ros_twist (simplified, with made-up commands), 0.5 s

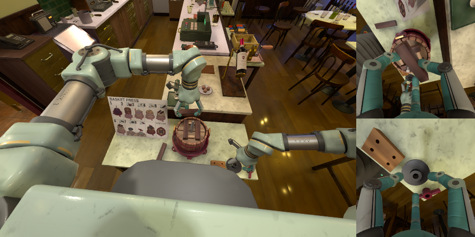R 328 -284 714, 0 0 -100, 31 -95 0, 59, tips 0 -37 146, 33 19 146, -32 19 146. L 483 -1 921, -1 0 -100, 98 17 -1, 51, tips 0 14 146, 37 -22 147, -37 -21 147. Base. Head 5 54. Camera 99 5 1389, 58 6 -81, 9 -100 0

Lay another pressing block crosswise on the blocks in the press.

right_twist: {linear: {x: 0.000, y: 0.000, z: 0.000}, angular: {x: 0.00, y: 0.00, z: 0.00}}
right_gripper: {position: 0.059}
right_thumb: {thumb_x: 0.000, thumb_y: 0.000, thumb_z: 0.000}
right_index: {index_x: 0.000, index_y: 0.000, index_z: 0.000}
right_middle: {middle_x: 0.000, middle_y: 0.000, middle_z: 0.000}
left_twist: {linear: {x: -0.005, y: -0.031, z: -0.112}, angular: {x: 0.01, y: -0.01, z: -0.14}}
left_gripper: {position: 0.037}
left_thumb: {thumb_x: 0.000, thumb_y: 0.000, thumb_z: 0.000}
left_index: {index_x: 0.000, index_y: 0.000, index_z: 0.000}
left_middle: {middle_x: 0.000, middle_y: 0.000, middle_z: 0.000}
cmd_vel: {linear: {x: 0.000, y: 0.000}, angular: {z: 0.000}}
head: {pan: 0.00, tilt: 0.00}
